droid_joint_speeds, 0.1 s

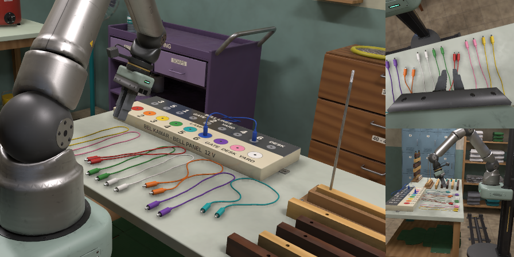R joints -24 37 4 97 13 67 30, 431 259 136, -42 6 -91, 16 99 -1, 14. Torso joints 510. Camera -323 -643 573, 70 60 -37, 67 -74 6

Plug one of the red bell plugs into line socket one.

[0.15, 0.46, 0.14, -0.13, 0.35, 0.27, -0.06, 0.87, 0.000]
